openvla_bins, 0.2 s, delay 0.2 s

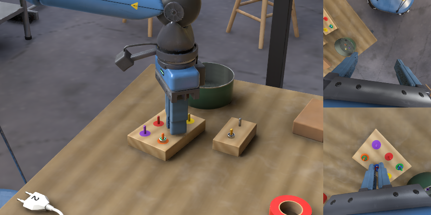R 26 29 956, 1 86 51, -29 -49 82, 11. L -30 -329 1109, 1 86 51, -29 -49 82, 94. Camera 554, -1 -86 -51

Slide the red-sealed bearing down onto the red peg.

128 122 124 128 128 128 0 128 128 128 128 128 128 255
